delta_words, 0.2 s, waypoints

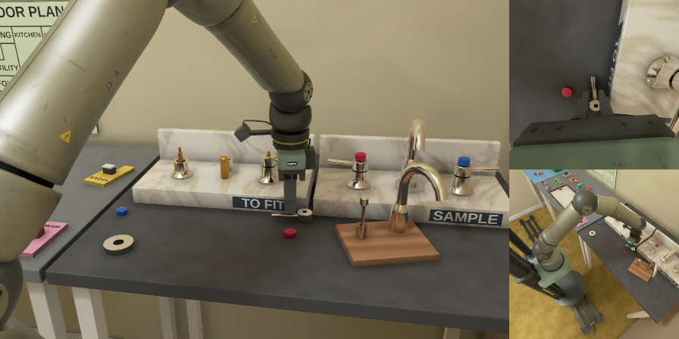R 56 422 821, 0 100 0, 1 0 100, 16. Base. Camera 460, -1 39 92, 100 3 0

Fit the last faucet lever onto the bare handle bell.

R right 1 down 15 away 1 tipaway 0 B500500500
